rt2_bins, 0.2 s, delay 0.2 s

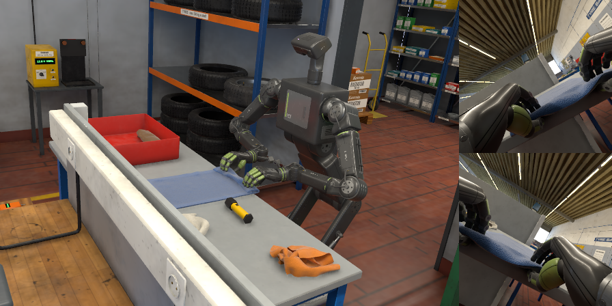R 388 -78 865, 76 18 -62, 64 -1 77, 18, tips 16 32 123, 21 64 124, 4 67 125, -13 64 122, -28 66 109. L 386 71 865, 75 -18 -64, -65 0 -76, 16, tips 16 -30 124, 21 -61 125, 4 -61 126, -12 -61 122, -28 -63 109. Base. Camera 1439 1481 1670, -52 -78 -36, -84 53 8

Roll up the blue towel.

0 127 128 129 128 136 128 231 128 131 127 128 126 128 128 127 128 128 127 128 128 127 128 127 128 129 128 139 128 255 129 126 128 128 131 128 128 130 128 128 131 128 128 130 128 128 128 128
